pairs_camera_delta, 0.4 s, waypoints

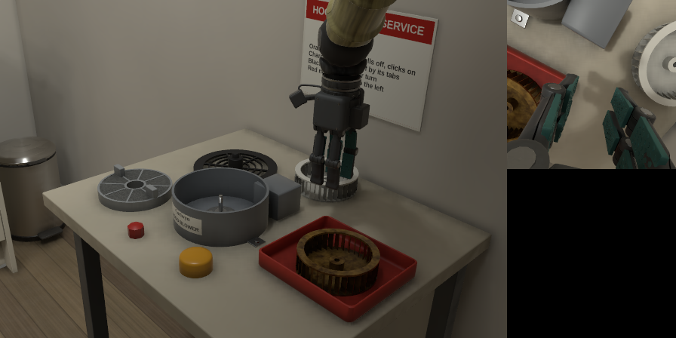R 139 4 981, -2 90 43, 57 -34 75, 42. Camera 532, 2 -90 -44

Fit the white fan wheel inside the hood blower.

position x=+4 y=-54 z=+127 rotation rx=+0.3 ry=+0.1 rz=-0.3
